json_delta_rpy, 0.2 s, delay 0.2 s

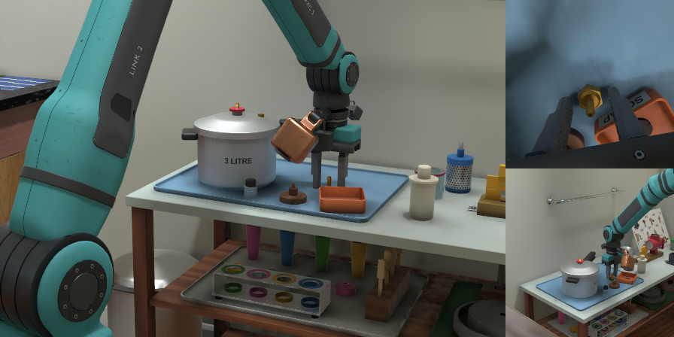R 701 -303 28, 0 -1 -100, -26 -97 1, 41. Camera -851 -455 488, 95 19 -27, 20 -98 1

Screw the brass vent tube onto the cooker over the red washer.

{}
